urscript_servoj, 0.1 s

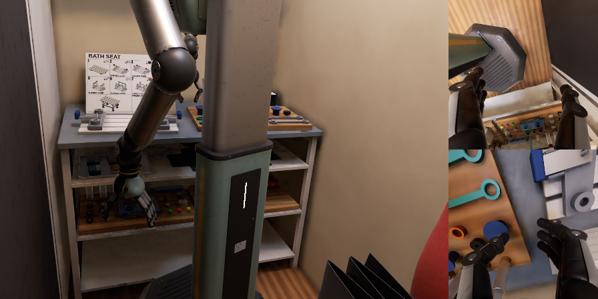R joints 74 39 -103 81 -65 -9 78, 542 -269 900, 0 -1 -100, 60 80 0, 47, tips 0 -33 145, 23 32 147, 0 32 146, -23 32 146. L joints -49 2 0 97 0 -48 -131, 75 251 671, 0 2 -100, 66 75 1, 126, tips 0 76 145, 23 -74 147, 0 -74 147, -23 -74 147. Torso joints 904. Base. Camera -886 682 1301, 72 -60 -35, -62 -78 6
servoj([1.2931, 0.6851, -1.7997, 1.4062, -1.1358, -0.1543, 1.3606]) # right
rq_move(159) # right
set_thumb([0.000, -0.033, 0.145]) # right
set_index([0.023, 0.032, 0.147]) # right
set_middle([0.000, 0.032, 0.146]) # right
set_ring([-0.023, 0.032, 0.146]) # right
servoj([-0.8544, 0.0270, 0.0028, 1.6906, 0.0042, -0.8381, -2.2813]) # left
rq_move(0) # left
set_thumb([0.000, 0.076, 0.145]) # left
set_index([0.023, -0.074, 0.147]) # left
set_middle([0.000, -0.074, 0.147]) # left
set_ring([-0.023, -0.074, 0.147]) # left
set_torso([0.904])
set_base([0.000, 0.000, 0.0000])

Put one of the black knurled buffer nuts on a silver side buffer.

servoj([1.3169, 0.7237, -1.7997, 1.4536, -1.1537, -0.1497, 1.3208]) # right
set_index([0.023, 0.032, 0.146]) # right
set_base([0.000, 0.000, -0.0006])
